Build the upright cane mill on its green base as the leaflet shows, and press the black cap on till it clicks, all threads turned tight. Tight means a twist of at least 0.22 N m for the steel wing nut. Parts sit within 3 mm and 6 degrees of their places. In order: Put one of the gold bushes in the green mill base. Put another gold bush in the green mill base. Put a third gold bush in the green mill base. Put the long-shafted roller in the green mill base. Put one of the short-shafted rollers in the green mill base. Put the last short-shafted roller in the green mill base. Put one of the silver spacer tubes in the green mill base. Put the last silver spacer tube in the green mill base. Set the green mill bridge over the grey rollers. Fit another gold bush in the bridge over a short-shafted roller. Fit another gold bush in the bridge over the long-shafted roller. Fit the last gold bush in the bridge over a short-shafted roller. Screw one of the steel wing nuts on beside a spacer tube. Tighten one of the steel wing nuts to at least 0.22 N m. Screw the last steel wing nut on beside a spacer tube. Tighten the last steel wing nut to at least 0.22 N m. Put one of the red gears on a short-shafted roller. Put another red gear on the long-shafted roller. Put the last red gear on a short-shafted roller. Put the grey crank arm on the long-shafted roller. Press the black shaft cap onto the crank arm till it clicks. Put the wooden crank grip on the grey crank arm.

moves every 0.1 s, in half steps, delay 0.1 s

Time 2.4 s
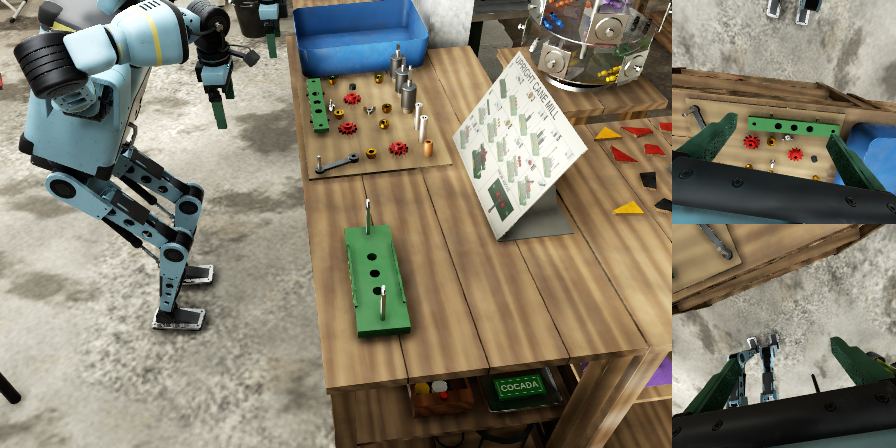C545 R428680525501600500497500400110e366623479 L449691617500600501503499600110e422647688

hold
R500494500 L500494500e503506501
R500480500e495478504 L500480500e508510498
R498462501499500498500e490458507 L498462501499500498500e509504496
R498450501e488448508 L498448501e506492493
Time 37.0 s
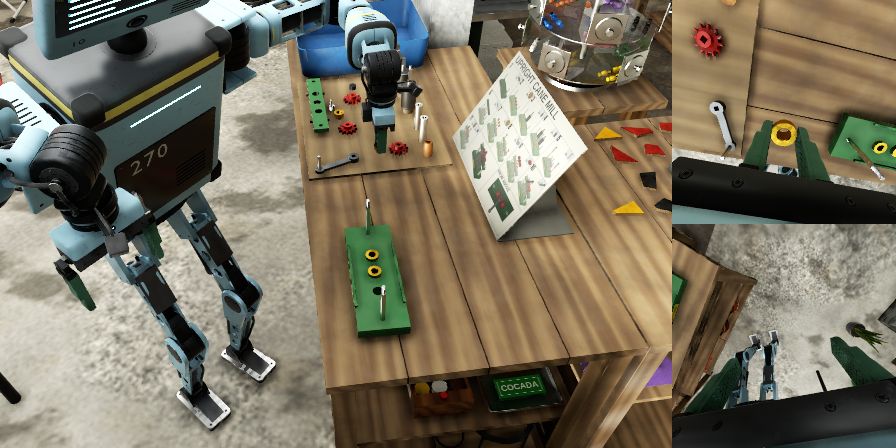C545 R413657383501600500436500423110e336595391 L516714523499600501503501400028e500654595

L501480394499528498500e554504402
L499482393499528498500e547498401
L499482393500530500500
L496484392498530501500
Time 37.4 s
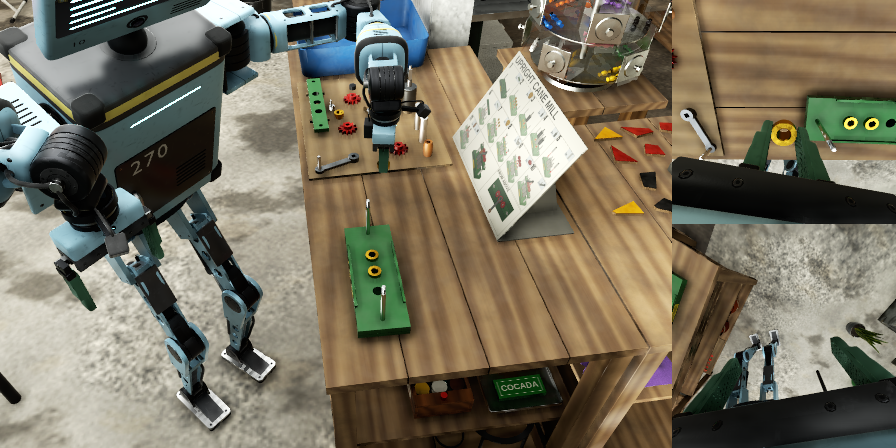C545 R413657383501600500436500423110e336595391 L516709500500600501482501402028e510655574

L492494393498528501500
L488514398499526498500
L488536404499524498500
L487556409500524500500
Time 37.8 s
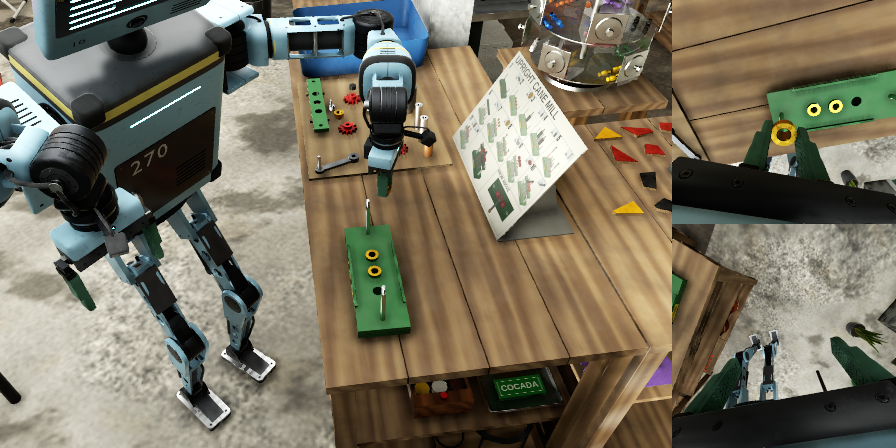C545 R413657383501600500436500423110e336595391 L515710477500600501462501408028e514657552

L486566414500524500500
L486568418499522498500
L486570418497522499500
L486570418497522499500e479528417
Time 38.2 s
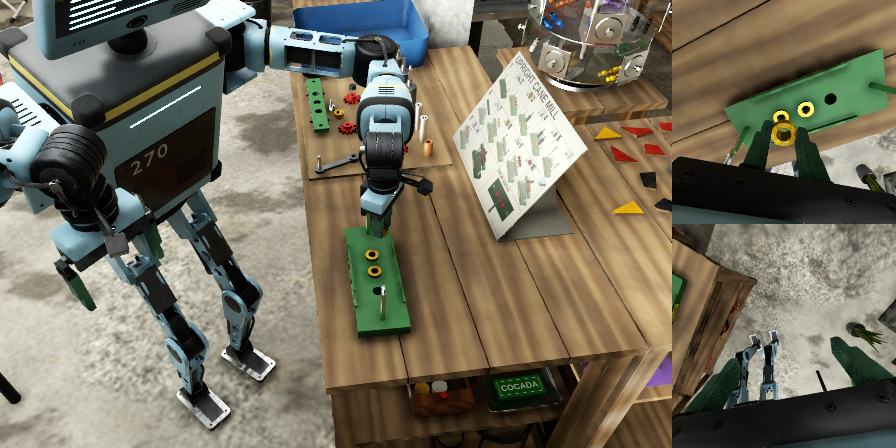C545 R413657383501600500436500423110e336595391 L512724459500600502446501416028e512664533

L490568421499520498500e475526417
L492556435499516498500
L492542453500512500500
L497520475
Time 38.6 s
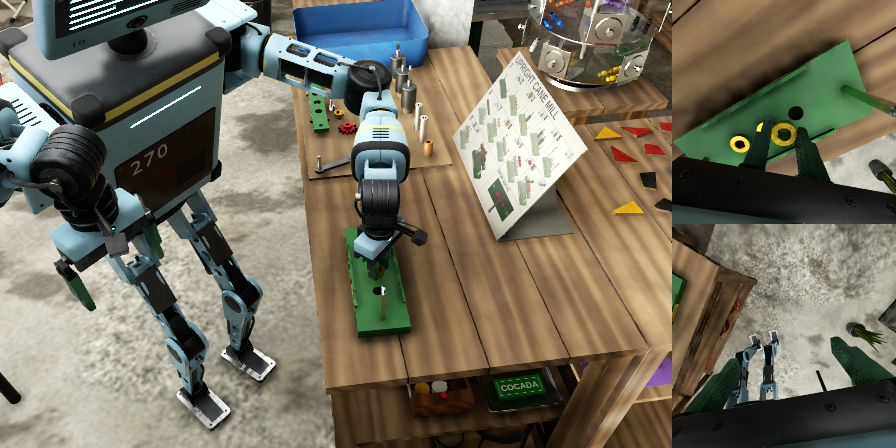C545 R413657383501600500436500423110e336595391 L509737444500600501435501424028e507669518

hold
L501500502497500499500
hold
L500500500500500500500
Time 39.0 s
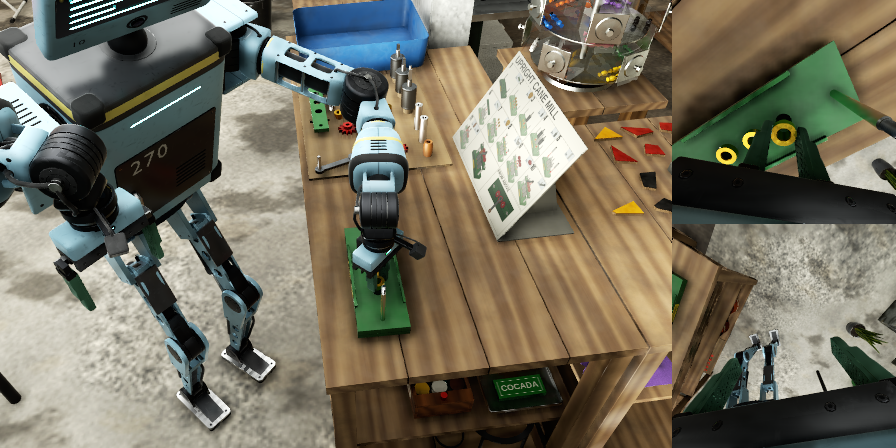C545 R413657383501600500436500423110e336595391 L509739442500600501434501425028e506670518

hold
hold
L503512501
L504524500501500502500
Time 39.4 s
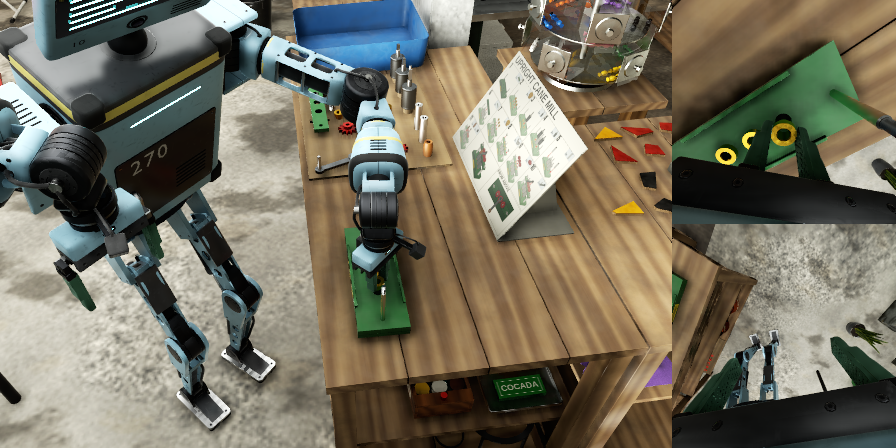C545 R413657383501600500436500423110e336595391 L509739441500600501434501425028e506670517

L503526501
L500518500
L500516500
L500516500
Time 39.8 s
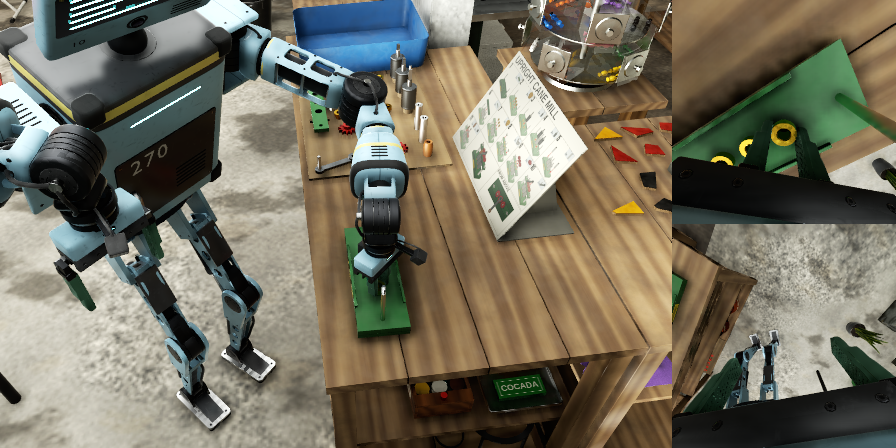C545 R412657383501600500436500423110e336595391 L509744442499600501434501425028e505673517

hold
L500502500
hold
hold
L500502500500500500512
